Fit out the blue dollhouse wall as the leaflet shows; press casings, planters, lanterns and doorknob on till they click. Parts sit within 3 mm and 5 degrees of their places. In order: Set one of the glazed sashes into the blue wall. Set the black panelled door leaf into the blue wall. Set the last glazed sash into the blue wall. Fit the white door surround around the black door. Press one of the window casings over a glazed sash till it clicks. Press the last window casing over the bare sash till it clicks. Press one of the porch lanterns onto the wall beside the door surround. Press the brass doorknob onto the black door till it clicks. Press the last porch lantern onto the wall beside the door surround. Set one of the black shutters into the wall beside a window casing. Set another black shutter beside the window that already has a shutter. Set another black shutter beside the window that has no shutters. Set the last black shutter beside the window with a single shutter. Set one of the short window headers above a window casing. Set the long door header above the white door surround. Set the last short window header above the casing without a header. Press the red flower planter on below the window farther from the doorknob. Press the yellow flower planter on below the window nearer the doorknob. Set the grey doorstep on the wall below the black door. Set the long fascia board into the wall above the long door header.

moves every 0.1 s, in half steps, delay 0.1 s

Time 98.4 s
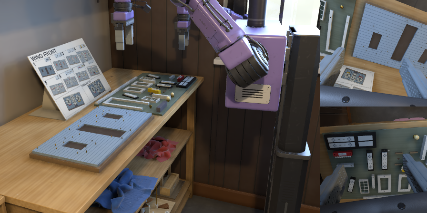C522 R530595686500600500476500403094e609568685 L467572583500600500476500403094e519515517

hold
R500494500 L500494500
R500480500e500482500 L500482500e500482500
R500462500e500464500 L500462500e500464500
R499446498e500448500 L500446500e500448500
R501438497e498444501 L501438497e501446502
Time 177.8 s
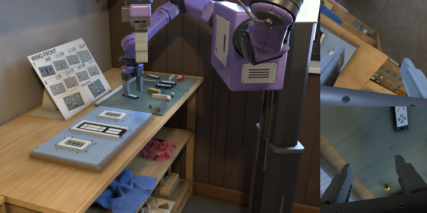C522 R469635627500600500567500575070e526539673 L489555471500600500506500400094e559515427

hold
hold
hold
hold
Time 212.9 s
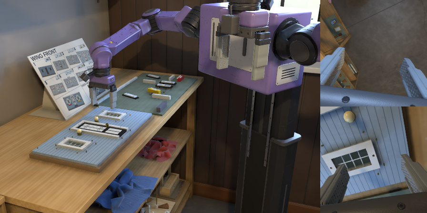C522 R443635593500600498413501549088e503566656 L543555434500600500555500417094e626515431

R542502636504514501500
R542502636504514501500
R542502636504512499500
R542504636501512497500
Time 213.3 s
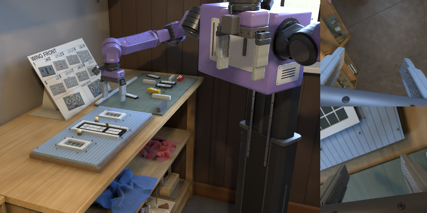C522 R451635616499600499417500556088e525573662 L543555433500600500556500417094e626516431

R542502634502512499500
R540502630502512499500
R537500616504510499500
R532502601
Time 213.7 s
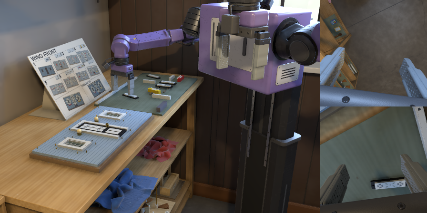C522 R458636639499600499421500561088e541572663 L543555434500600500555500417094e626516431

R525502580502504499500
R517502560
R510500535
hold
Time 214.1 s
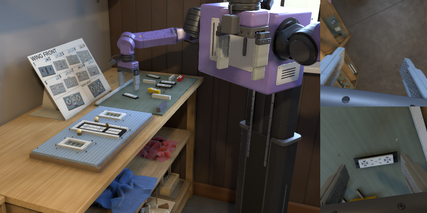C522 R463636651499600499422500563088e546571662 L543555434500600500555500417094e626516431

hold
hold
R502518499e499512496
R504536499502500499500e500520494
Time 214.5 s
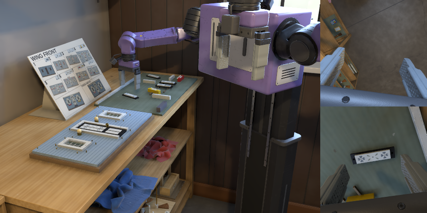C522 R463636653500600500423500563088e546571662 L543555433500600500556500417094e626516431

R504548499e498520494
R501546497e493508498
R500538500e492500501
R500530500e492494503
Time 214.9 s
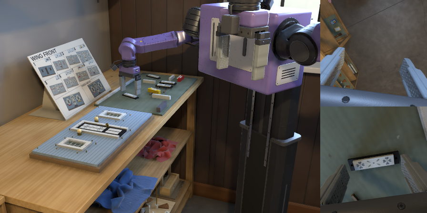C522 R464644653500600500423500563088e546574662 L543555434500600500555500417094e626516431

hold
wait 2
R500500500
hold
R500500500500500500460
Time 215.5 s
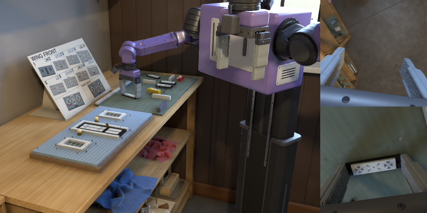C522 R464647653500600500423500563088e545573662 L543555434500600500556500417094e626516431

R500500500500500500460
R500500500500500500460
R500500500500500500490
R500496500500500500490
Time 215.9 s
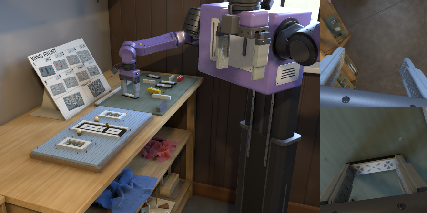C522 R464647653500600500423500563071e545573662 L543555434500600500556500417094e626516431

R500476500500500500490
R498454494
R494436470
R485434440500498500500
